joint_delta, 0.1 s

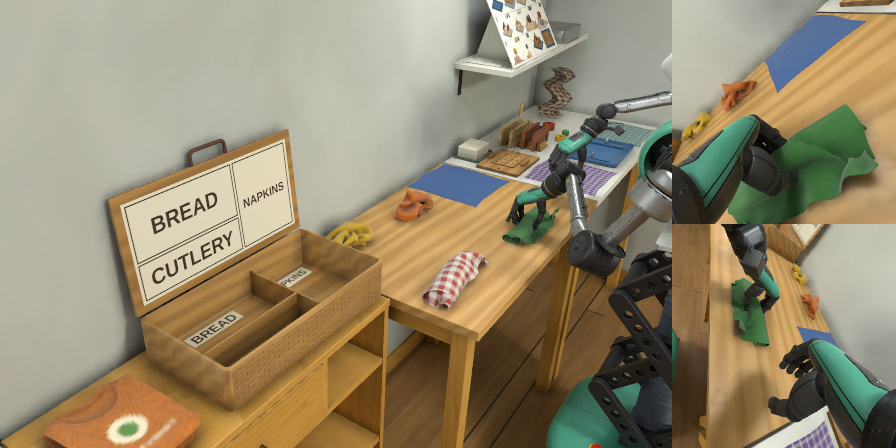R joints 67 88 -78 118 100 -41 -30, 418 -281 902, 1 1 -100, 63 78 2, 45, tips 15 16 124, 21 77 125, 4 77 125, -13 77 122, -28 79 109. L joints 31 9 -57 102 -5 -88 58, 449 -50 815, 1 0 -100, -100 0 -1, 23, tips 14 -20 124, 21 -58 126, 4 -58 125, -12 -60 122, -28 -90 109. Torso joints 272. Base. Camera -127 1665 1712, 53 -71 -46, -80 -60 0

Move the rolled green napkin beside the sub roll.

R500499500499500500500501t499500500i500501500m500500500r500499499l500500500 L499501499498498503501489t501495500i500507499m500505500r500507499l500500500 B500500500
